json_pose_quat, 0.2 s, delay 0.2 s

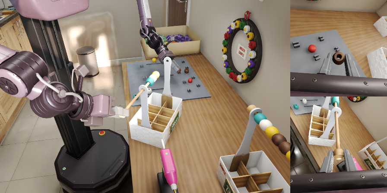R 551 -253 271, 24 74 -63, 88 10 46, 23. L 461 349 109, 80 -21 -56, 2 -92 38, 27. Base. Camera 874 -604 656, -46 68 -57, 85 53 -5
{"right": {"position": [0.551, -0.253, 0.271], "rotation": [0.135, -0.529, -0.730, -0.411], "gripper": 0.023}, "left": {"position": [0.461, 0.349, 0.109], "rotation": [0.171, 0.877, 0.097, 0.438], "gripper": 0.027}, "base": [0.000, 0.000, 0.000]}

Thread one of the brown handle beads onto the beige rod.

{"right": {"position": [0.552, -0.253, 0.271], "gripper": 0.013}, "left": {"position": [0.449, 0.231, 0.167], "rotation": [0.389, 0.792, 0.219, 0.416], "gripper": 0.023}}
